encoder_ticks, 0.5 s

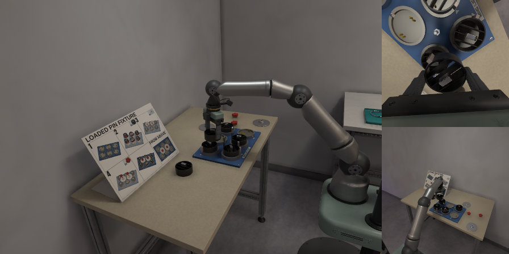R joints -5 35 12 56 -4 86 -42, 644 133 129, 4 6 -100, -84 54 0, 79. Torso joints 356. Base. Camera 162 1132 699, 47 -77 -43, -87 -48 -8
1987,2443,2180,2688,2005,3029,1567,79,356,0,0,2048

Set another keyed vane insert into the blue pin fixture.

2113,2485,2184,2625,2006,3067,1348,69,356,0,0,2048
